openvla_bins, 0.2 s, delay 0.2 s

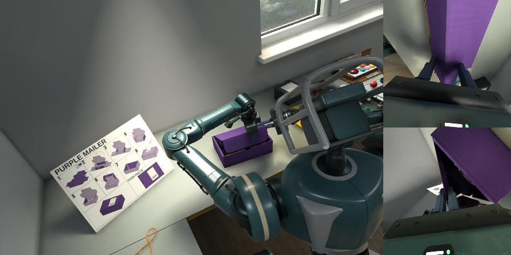R 293 -3 1180, -86 28 41, 37 92 13, 7. L 260 20 1146, 31 53 79, -12 -80 58, 54. Base. Camera 1698, -19 -77 -61

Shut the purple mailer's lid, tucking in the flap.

128 128 128 128 128 128 11 128 128 128 128 128 128 115 128 128 128
